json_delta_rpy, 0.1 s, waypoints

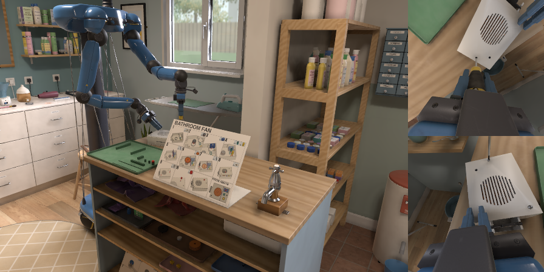R 405 -93 74, 76 -4 -65, -5 -100 0, 14. L 582 -166 202, 0 0 -100, -31 95 0, 33. Base. Camera 1185 -1917 639, -24 92 -30, 97 26 2

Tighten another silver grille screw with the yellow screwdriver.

{"right": {"position": {"x": 0.2, "y": -0.2, "z": -3.4}, "rotation": {"roll": -0.2, "pitch": 0.4, "yaw": -0.1}}, "left": {"position": {"x": -0.3, "y": 0.6, "z": 1.5}, "rotation": {"roll": -0.4, "pitch": -0.2, "yaw": 12.8}, "grip": 0.00}, "base": {"forward": 0.0, "left": 0.2, "turn_left": 0.1}}
